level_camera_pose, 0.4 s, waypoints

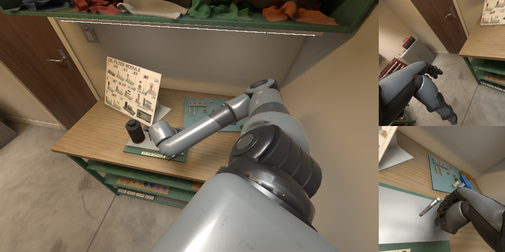R -51 574 405, -1 100 0, 58 1 81, 13, tips 19 32 122, 25 60 123, 6 64 123, -14 43 57. L -548 368 49, 0 100 0, 74 0 -67, 96, tips 17 13 122, 29 -106 123, 6 -107 125, -18 -107 121. Base. Head -48 48. Camera 623, 0 74 67, 100 0 0
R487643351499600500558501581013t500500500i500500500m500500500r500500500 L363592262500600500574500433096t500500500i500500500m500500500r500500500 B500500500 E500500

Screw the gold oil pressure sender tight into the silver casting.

R488644352500600500588500548000t502527489i499493497m500487495r500500501 L363592263500600500574500433096
